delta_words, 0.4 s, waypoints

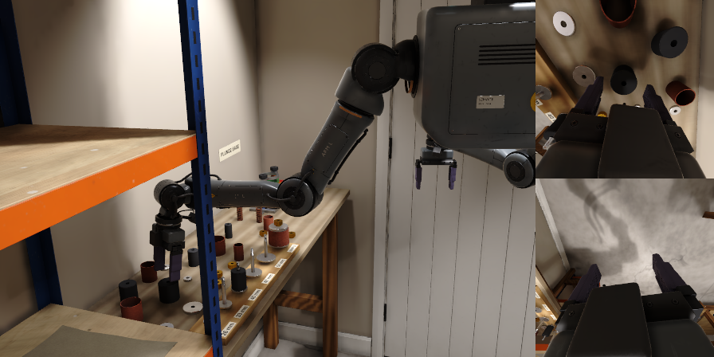R 533 487 1556, 0 100 0, 99 0 -13, 94. L -290 586 1191, -11 99 -9, -64 0 77, 73. Base. Camera 668, -1 27 96, 100 4 0

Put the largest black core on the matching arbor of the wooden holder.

R left 1 up 1 L down 20 tipaway 0 B500500500
